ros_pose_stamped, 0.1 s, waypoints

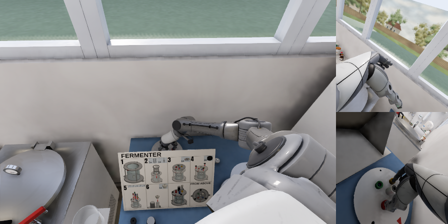R 542 -377 788, 4 -2 -100, 42 91 0, 40, tips 13 14 133, 17 93 135, 7 47 81, -11 43 71. L 530 146 1511, 27 -85 -45, -96 -26 -7, 104, tips 9 10 133, 25 -112 135, 6 -113 135, -11 -113 131. Base. Head -38 44. Camera 121 -49 1624, 57 -44 -70, -61 -79 0
right_pose: {position: {x: 0.5416, y: -0.3770, z: 0.7878}, orientation: {x: 0.214, y: 0.977, z: -0.005, w: 0.022}}
right_gripper: {position: 0.0403}
right_thumb: {thumb_x: 0.0126, thumb_y: 0.0135, thumb_z: 0.1333}
right_index: {index_x: 0.0168, index_y: 0.0928, index_z: 0.1352}
right_middle: {middle_x: 0.0068, middle_y: 0.0473, middle_z: 0.0805}
right_ring: {ring_x: -0.0108, ring_y: 0.0433, ring_z: 0.0711}
left_pose: {position: {x: 0.5295, y: 0.1458, z: 1.5113}, orientation: {x: 0.665, y: -0.530, z: 0.435, w: 0.296}}
left_gripper: {position: 0.1037}
left_thumb: {thumb_x: 0.0088, thumb_y: 0.0099, thumb_z: 0.1331}
left_index: {index_x: 0.0249, index_y: -0.1125, index_z: 0.1348}
left_middle: {middle_x: 0.0065, middle_y: -0.1125, middle_z: 0.1353}
left_ring: {ring_x: -0.0114, ring_y: -0.1133, ring_z: 0.1313}
base: {forward: 0.0000, left: 0.0000, turn_left: 0.000}
head: {pan: -0.662, tilt: 0.767}

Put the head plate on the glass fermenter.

right_pose: {position: {x: 0.5178, y: -0.4085, z: 0.7833}, orientation: {x: 0.281, y: 0.960, z: 0.001, w: 0.006}}
right_gripper: {position: 0.0488}
right_thumb: {thumb_x: 0.0114, thumb_y: 0.0073, thumb_z: 0.1332}
right_index: {index_x: 0.0167, index_y: 0.0878, index_z: 0.1352}
right_middle: {middle_x: 0.0068, middle_y: 0.0475, middle_z: 0.0799}
right_ring: {ring_x: -0.0108, ring_y: 0.0433, ring_z: 0.0714}
left_pose: {position: {x: 0.5293, y: 0.1454, z: 1.5114}, orientation: {x: 0.665, y: -0.530, z: 0.436, w: 0.295}}
base: {forward: -0.0003, left: 0.0001, turn_left: 0.001}
head: {pan: -0.658, tilt: 0.767}
